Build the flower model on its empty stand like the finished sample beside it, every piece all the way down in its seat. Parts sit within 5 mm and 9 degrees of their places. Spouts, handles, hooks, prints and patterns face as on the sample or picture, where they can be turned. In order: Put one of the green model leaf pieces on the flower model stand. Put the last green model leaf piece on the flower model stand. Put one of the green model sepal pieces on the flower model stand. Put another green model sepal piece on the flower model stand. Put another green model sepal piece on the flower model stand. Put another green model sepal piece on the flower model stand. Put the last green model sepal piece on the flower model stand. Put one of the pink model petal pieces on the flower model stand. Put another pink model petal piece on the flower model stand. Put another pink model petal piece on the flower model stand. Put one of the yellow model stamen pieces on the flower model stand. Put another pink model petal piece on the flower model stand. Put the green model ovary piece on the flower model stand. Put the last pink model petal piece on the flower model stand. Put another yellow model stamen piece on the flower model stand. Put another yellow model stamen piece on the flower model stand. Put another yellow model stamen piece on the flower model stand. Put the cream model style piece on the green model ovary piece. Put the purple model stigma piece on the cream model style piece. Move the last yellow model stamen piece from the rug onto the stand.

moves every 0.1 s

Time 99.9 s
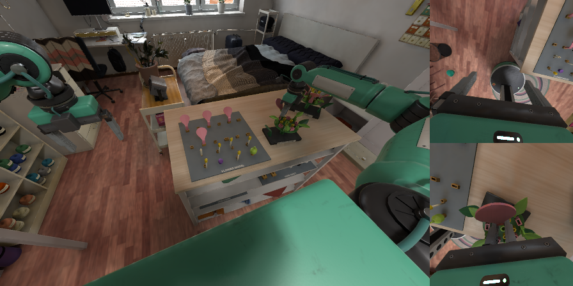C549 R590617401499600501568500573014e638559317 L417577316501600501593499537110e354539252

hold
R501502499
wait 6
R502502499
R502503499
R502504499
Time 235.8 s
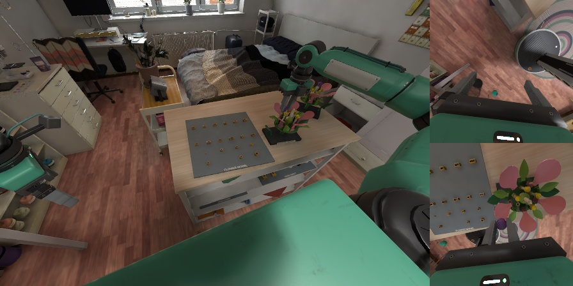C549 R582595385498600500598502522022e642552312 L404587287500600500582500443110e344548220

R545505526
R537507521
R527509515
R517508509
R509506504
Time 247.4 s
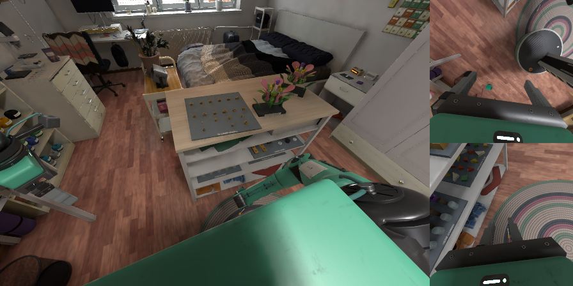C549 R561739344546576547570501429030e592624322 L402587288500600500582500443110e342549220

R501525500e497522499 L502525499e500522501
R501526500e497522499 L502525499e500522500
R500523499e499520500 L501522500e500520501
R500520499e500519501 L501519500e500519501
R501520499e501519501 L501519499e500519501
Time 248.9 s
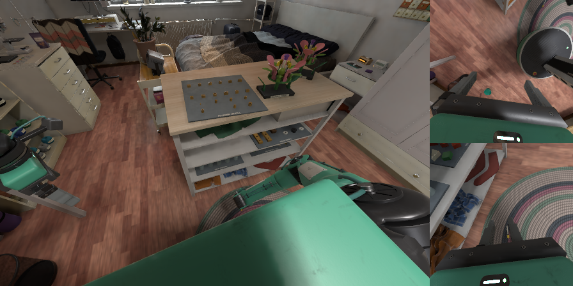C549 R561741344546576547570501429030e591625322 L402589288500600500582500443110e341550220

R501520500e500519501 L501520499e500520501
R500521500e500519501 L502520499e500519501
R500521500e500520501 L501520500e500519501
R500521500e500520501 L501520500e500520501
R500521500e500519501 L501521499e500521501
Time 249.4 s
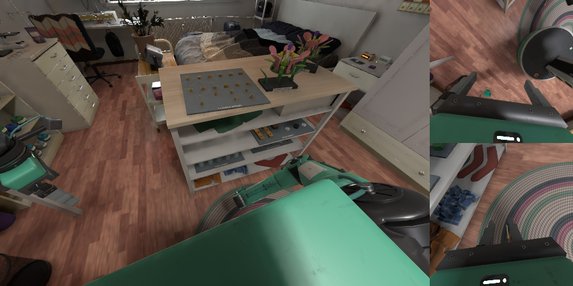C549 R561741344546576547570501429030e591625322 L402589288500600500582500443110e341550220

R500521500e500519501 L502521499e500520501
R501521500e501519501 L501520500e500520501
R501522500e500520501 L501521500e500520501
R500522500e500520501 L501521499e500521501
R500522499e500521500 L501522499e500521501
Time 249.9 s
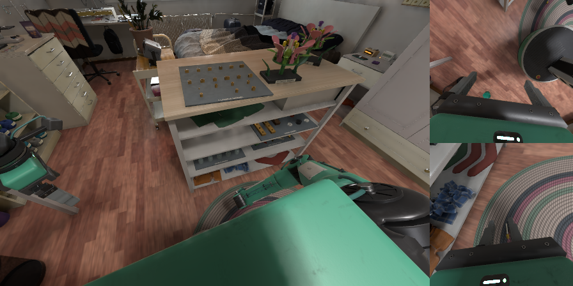C549 R561741344546576547570501429030e591625322 L402589288500600500582500443110e341550220

R500521500e500520501 L501521499e500520501
R501522500e500520501 L501521500e500520501
R500521500e501519501 L501520500e500520501
R500521499e501520501 L501520500e500520501
R500522500e500521501 L501522499e500521501
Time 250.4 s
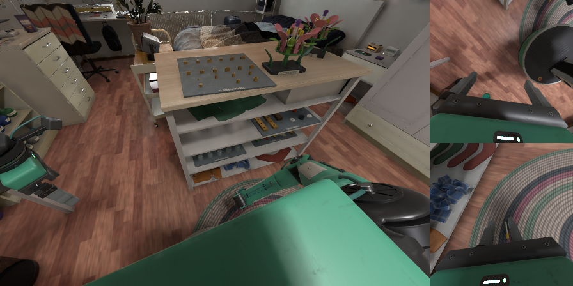C549 R561740344546576547570501429030e591625322 L402589288500600500582500443110e341550220

R501522500e500521501 L501522499e500522501
R500522500e500520501 L501521499e500521501
R500522500e500520501 L501521500e500521501
R500523500e500521500 L502522500e500521501
R500523500e500521500 L501522500e500521501
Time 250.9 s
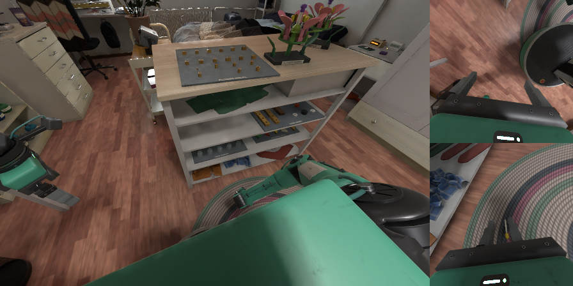C549 R561741344546576547570501429030e591625322 L402589288500600500582500443110e341550220

R500522500e500520501 L501521499e500521501
R500521500e500520501 L501521499e500521501
R500520500e501519501 L501519499e500520501
R501518500e502517502 L501516500e500518501
R501514500e504515503 L501513500e500516502
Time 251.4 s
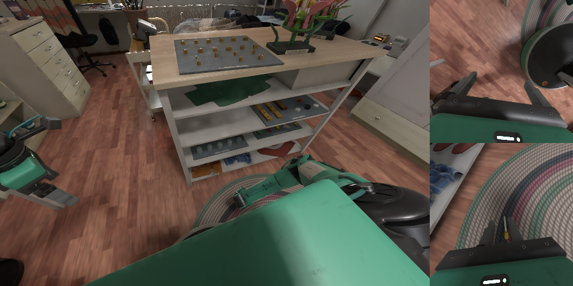C549 R561740344546576547570501429030e591625322 L402588288500600500582500443110e341550220

R500511500e503511502 L501511500e500512501
R500507500e501507501 L501507499e500507501
R500504500e499502501 L501504499
hold
hold
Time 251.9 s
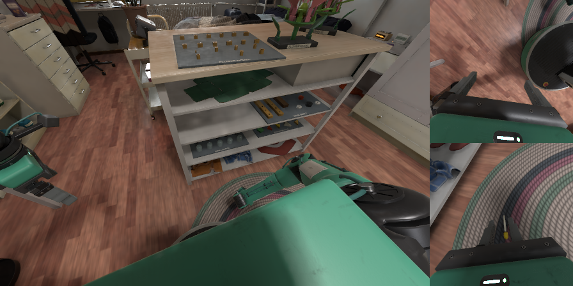C549 R561739344546576547570501429030e591624323 L402587288500600500582500443110e341549220

hold
R499506499500501500500
R498511497
R496518495501502500500
R495523494
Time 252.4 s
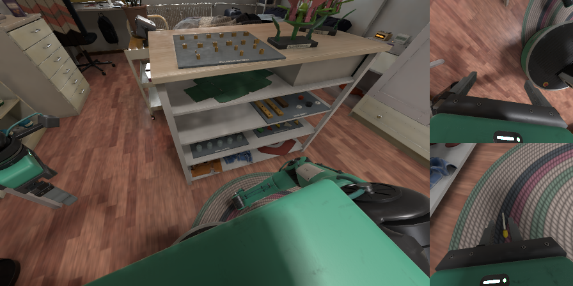C549 R560744343547575546569501427030e589627321 L402587288500600500582500443110e341549220

R494524493500502501500
R496521494500502500500
R497515496e488507496
R498509497
hold
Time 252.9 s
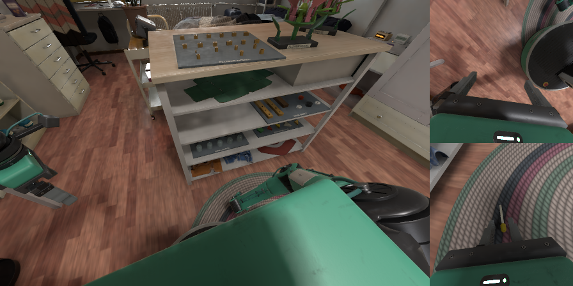C549 R558752341548575545567501426030e582633317 L402587288500600500582500443110e341549220

hold
hold
hold
hold
R499501501
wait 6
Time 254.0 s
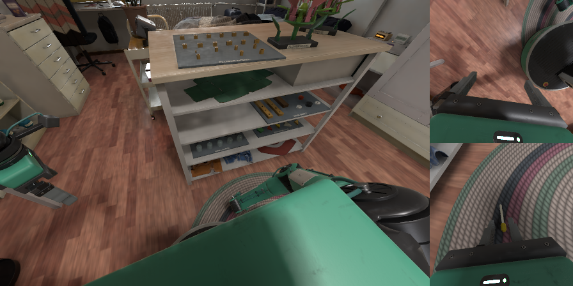C549 R558752341548575545567501426030e581633317 L402587288500600500582500443110e341549221

R500505499
R500509499
R500513500500500501500
R501513500
R501510500
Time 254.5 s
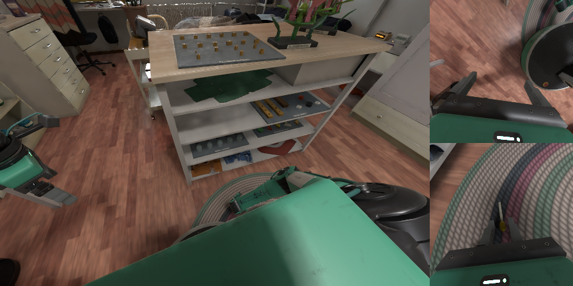C549 R558756341548575545567502426030e579635315 L402587288500600500582500443110e341549221

R500507500
R500505500
hold
R500501500
R500501500500500500470
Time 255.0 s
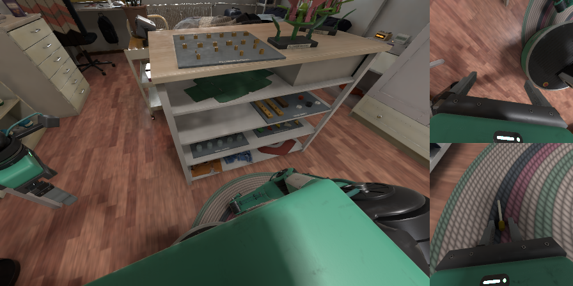C549 R558758340548575545567502426030e578636313 L402587288500600500582500443110e341549221

hold
R500501500
hold
hold
hold
R500500501 L501499500
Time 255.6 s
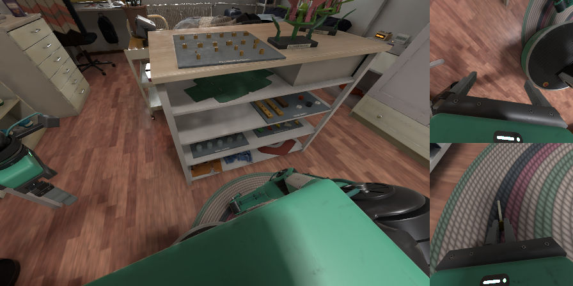C549 R558758341548575545567502426012e578636313 L402587288500600500582500443110e341549221

R500497500e499494503 L501496500e500496501
R500493500e499490502 L501492500e500491501
R500489500e500486501 L501489499e500487500
R500486500e500483500 L501485499e500484500
R500482500e501479501 L501481499e500480500
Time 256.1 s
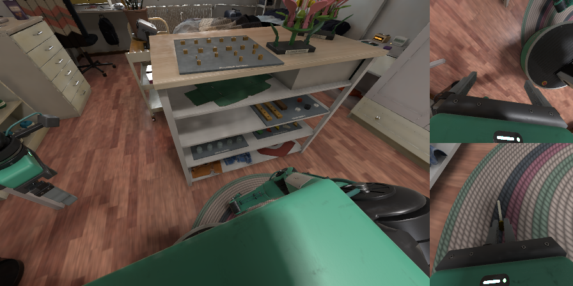C549 R558757341548575545567502426012e578637314 L402587288500600500582500443110e341550221

R500478500e503477502 L501477500e500478501
R500475500e506475504 L501474500e500478502
R500477500e504477503 L501476500e500479502
R500481500e501479501 L501480499e500480501
R500482500e500480500 L501482499e500480500
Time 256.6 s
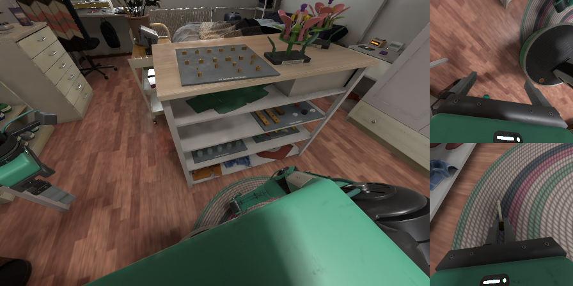C549 R558756341548575545567502426012e579636315 L402585288500600500582500443110e341550221

R500481500e500479501 L501480499e500480500
R500482499e500479500 L501481500e500480501
R500481500e500479501 L501480500e500480501
R500481500e500479501 L501480500e500479501
R500480500e501478501 L501479499e500479500
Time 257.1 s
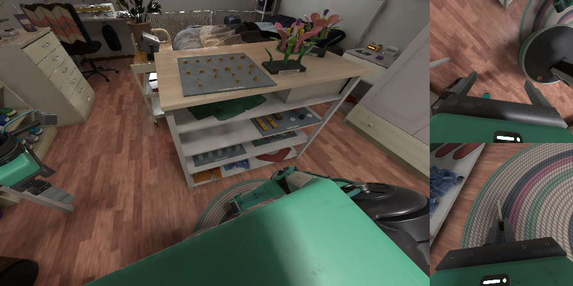C549 R558756341548575545567502426012e579636315 L402585288500600500582500443110e342550221

R500481500e500479500 L501480499e500479500
R500480500e501478501 L501479499e500479501
R500480500e501478501 L501480500e500479501
R500481500e500478501 L501480500e500479501
R501482500e499479500 L501481500e500480501
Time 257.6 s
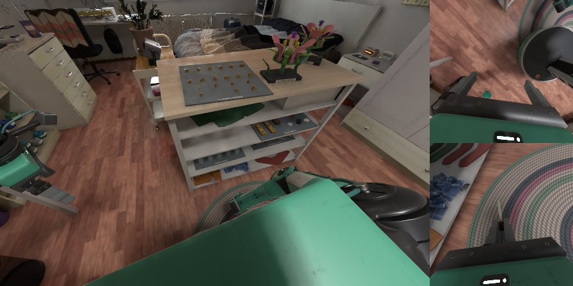C549 R558756341548575545567502426012e579636315 L402585288500600500582500443110e342550221

R500481500e500478501 L501480499e500479501
R500481500e500479501 L501480499e500479500
R500480500e501478501 L501479499e500479501
R501479499e501477501 L501479500e500479501
R501479500e501477501 L502479500e500478501
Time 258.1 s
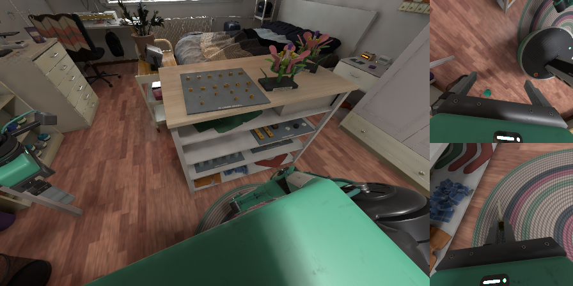C549 R558756340548575545567502426012e579636315 L402585288500600500582500443110e342550221

R500480500e500478501 L502480499e500479501
R500480500e501478501 L501479499e500479501
R500481500e500478501 L501479499e500479500
R501481500e500479501 L501480500e500479501
R500481500e500479501 L501481500e500480501
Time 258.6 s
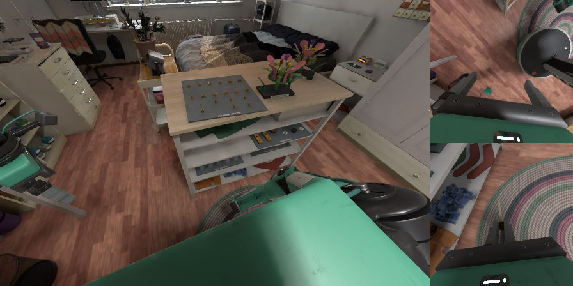C549 R558756340548575545567502426012e579636314 L402585288500600500582500443110e342550221

R500481500e500479501 L501481499e500480501
R500481500e500479501 L502480499e500479501
R500481499e500479501 L502480499e500480501
R501484499e498480500 L501483500e500481500
R501489500e495483498 L501488500e500483500
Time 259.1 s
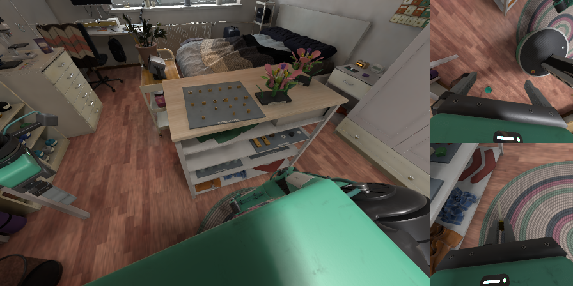C549 R558757340548575545567502426012e579636314 L402586288500600500582500443110e342550221

R500493500e497489498 L501492499e500488500
Re500494500 L502496499
hold
hold
hold
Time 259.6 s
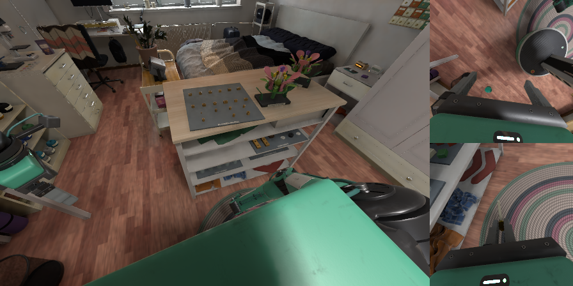C549 R558758340548575545567502426012e578636313 L402587288500600500582500443110e342549220

R502499500499500500500
R504496501498499500500
R508491502495497499500
R513484502491494497500
R518472502486490496500
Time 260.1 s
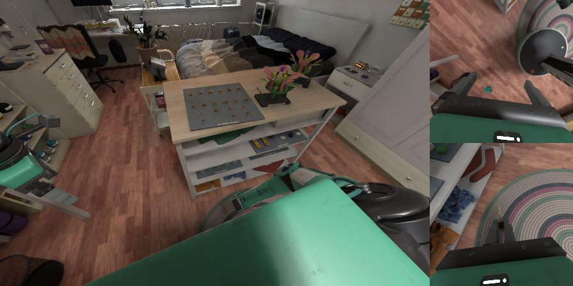C549 R562752341547579540572492431012e583632317 L402587288500600500582500443110e342549220

R522461502482487496500e539458527
R521450502480485497500e543449528 L501500499
R518442501480483497500e543444525
R514437501481481499500e543442519
R509436502483479500500e540442512
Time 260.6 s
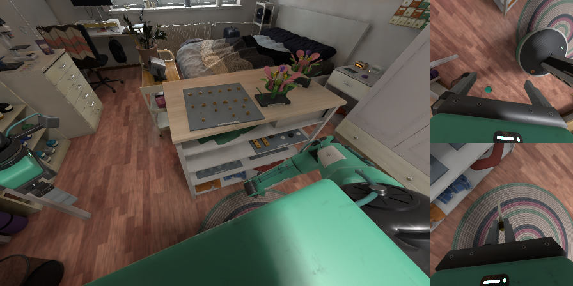C549 R571722342539588526589471464012e606606329 L402587288500600500582500443110e341549220

R504436503485478501500e537444506
R500435504487477501500e534447500
R496435507489477501500e531452495
R494435509492475502500e530454490
R492436511494474502500e529458486
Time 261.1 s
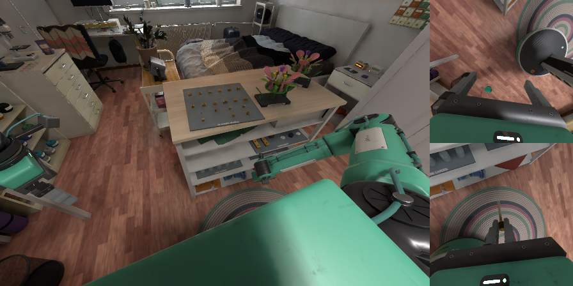C549 R569687345526594523595471512012e624579328 L402587288500600500582500443110e341549220

R490436514497473501500e526462484
R489437516499472500500e522468483
R489437518501471500500e521471480
R489438520503471499500
R489438521505471497500
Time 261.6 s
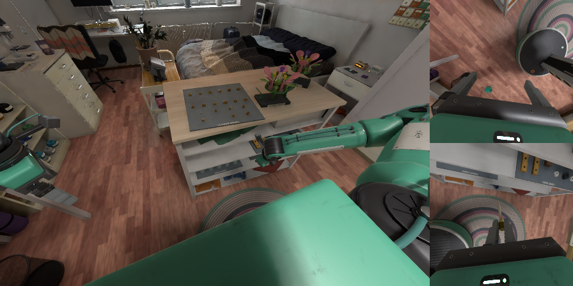C549 R563653354512593534576469557012e637562317 L402587288500600500582500443110e341549220

R489439522507471495500
R490438523509470494500
R492438523510470493500
R493437523512471491500
R495438524513472489500
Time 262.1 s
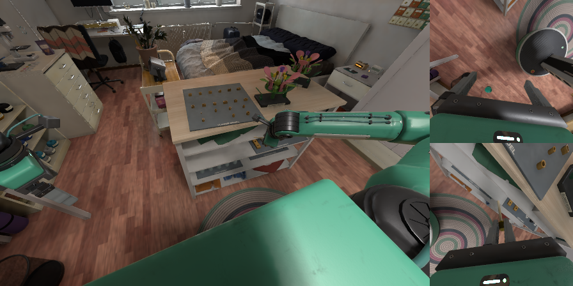C549 R558619366501584554531449580012e644557307 L402587288500600500582500443110e341549220

R497438524513472487500
R499439525513473484500
R502439526514475482500
R505440528514477481500
R508441529513478479500
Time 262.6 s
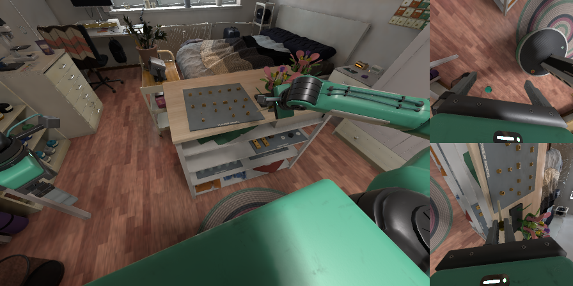C549 R559586379496570571475430567012e646555303 L402587288500600500582500443110e341549220

R513445533511480476500
R516450538509482474500e493489511
R520458545505485474500e490485516
R524465550502487473500
R526476554498490473500
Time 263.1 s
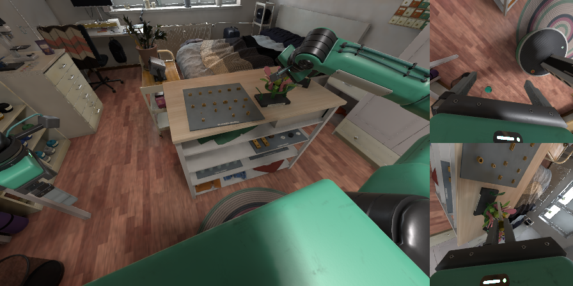C549 R568562403505563578428448546012e643549308 L402587288500600500582500443110e341549220

R527487556495492474500
R527497556492494476500
R526505551490496479500
R522511543490497482500
R518513534492497486500e477488523
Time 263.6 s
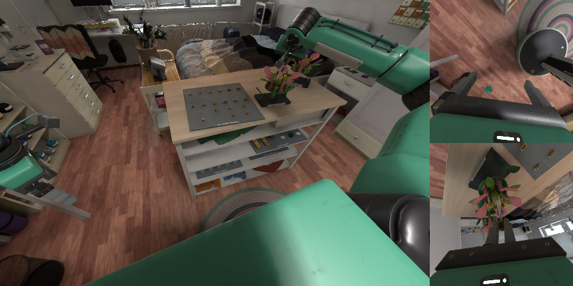C549 R580562430523569568411487543012e631542323 L402587288500600500582500443110e341549220

R514511524494498490500
R510509515495499493500
R506507508497499496500
R503505503
R502503500
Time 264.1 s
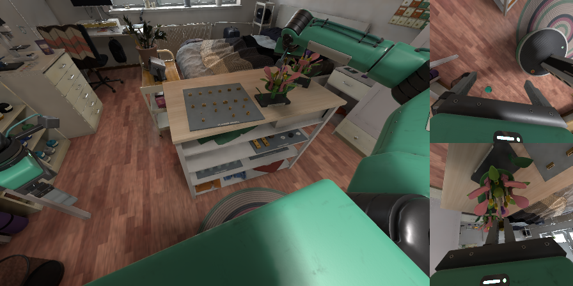C549 R584565436528571565409498542012e626539327 L402587288500600500582500443110e341549220

R502502499499500500500
hold
R501501500500500500500
hold
R501501499
hold
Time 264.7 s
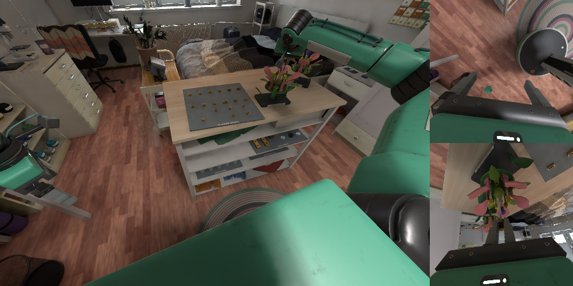C549 R584565436528571564409498542012e626539328 L402587288500600500582500443110e341549220

hold
hold
hold
hold
R503501499
R503501498
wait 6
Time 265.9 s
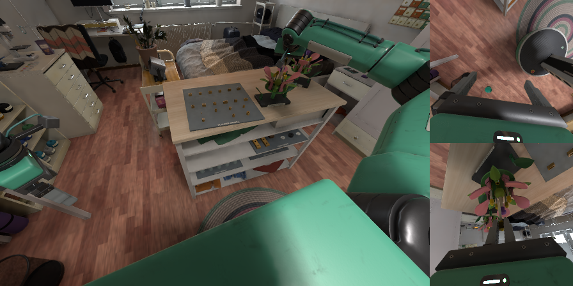C549 R584565436528571564409498542012e626540327 L402587288500600500582500443110e341549220

R502507501
R502514502
R503524504
R503530506
R503531506
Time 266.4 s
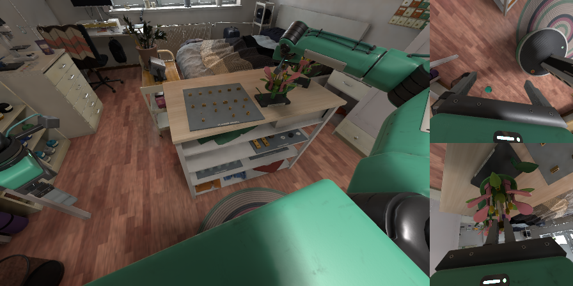C549 R585574438528571564409499542012e626542328 L402587288500600500582500443110e341549220

R502526505
R502518502
R502510501
hold
hold
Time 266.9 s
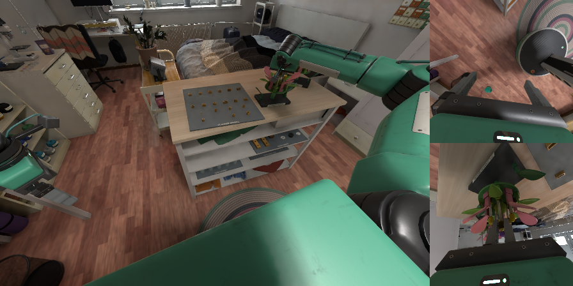C549 R585582440528571564409498542012e626545329 L402587288500600500582500443110e341549220

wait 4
R502503499
R502504499501500501500
R501505499
R501505499
R501505499
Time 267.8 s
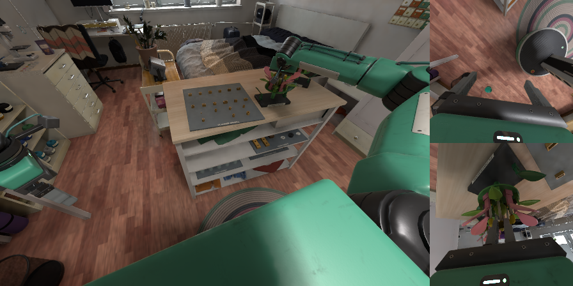C549 R585583440528571565409497542012e626545329 L402587288500600500582500443110e341549220

R501506499
hold
hold
hold
R502504499
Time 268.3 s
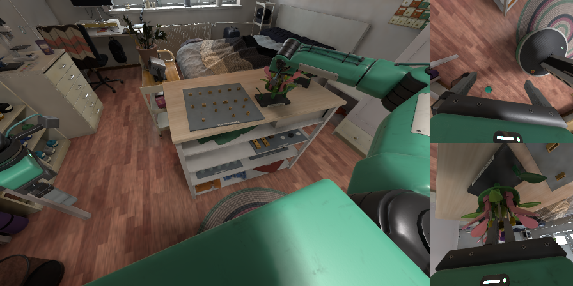C549 R585585440528571565409497542012e626546329 L402587288500600500582500443110e341549220

R502508499
R502512500
R502513501e495497504
R503509501e496497503
R502507500499500500500
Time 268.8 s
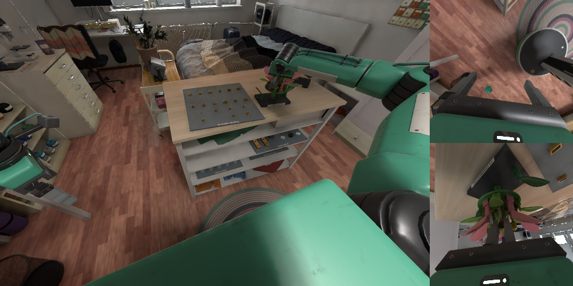C549 R585587440528570566409497542012e626545329 L402587288500600500582500443110e342549220

hold
hold
R502504500
R502502499499500500512
hold
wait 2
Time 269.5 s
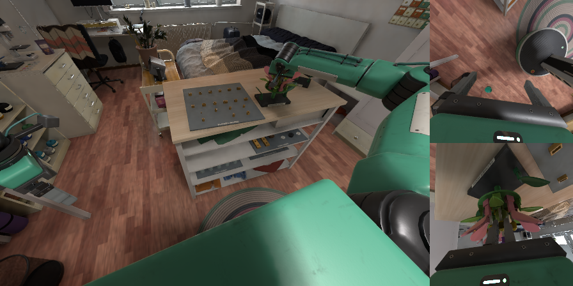C549 R585587440528571565409498542012e626545329 L402587288500600500582500443110e341549220

hold
hold
hold
hold
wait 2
R501500499
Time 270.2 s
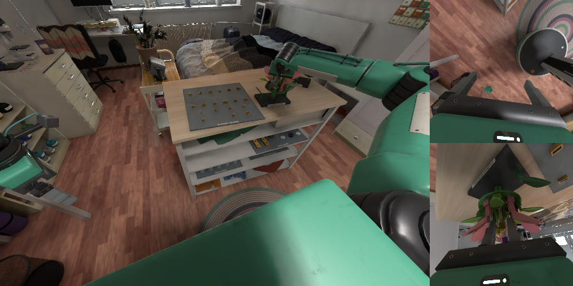C549 R585588440528571565409498542024e626545329 L402587288500600500582500443110e341549220

R501496498
R499489495
R497476490
R495464486
R494454483
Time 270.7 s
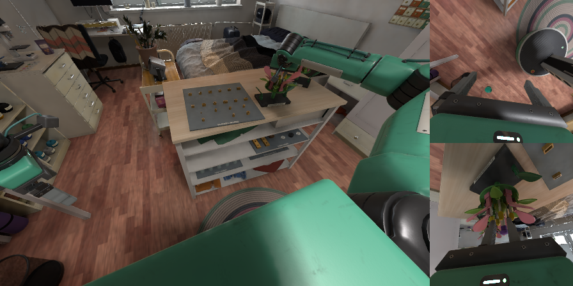C549 R583578436528571565409498542024e627543327 L402587288500600500582500443110e341549220

R493450482500500501540
R493453483500501501540e497483499
R495459485500501500540
R496471489500500500540
R499484493499500500540
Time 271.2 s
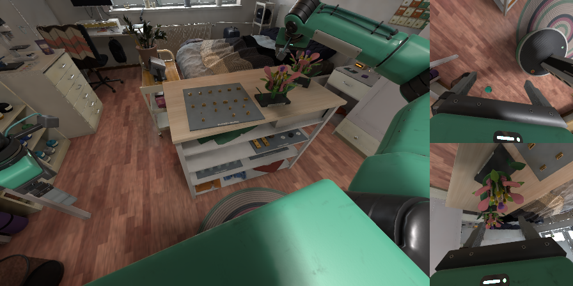C549 R580554428528571565409497542086e628537326 L402587288500600500582500443110e341549220

R501494497500500500524
R501499499500500500500
hold
hold
hold
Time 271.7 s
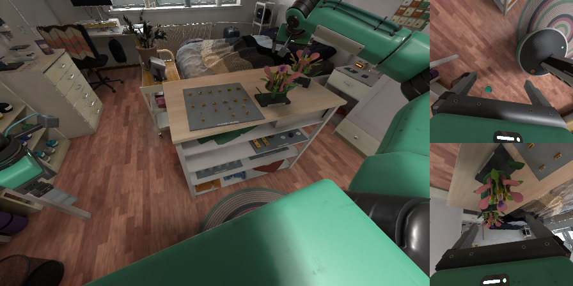C549 R579553427528571565409498542110e627536326 L402587288500600500582500443110e341549220

hold
hold
hold
hold
hold
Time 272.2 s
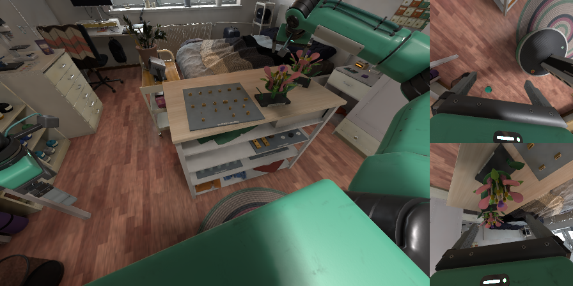C549 R579553427528571565409498542110e627536326 L402587288500600500582500443110e341549220

done
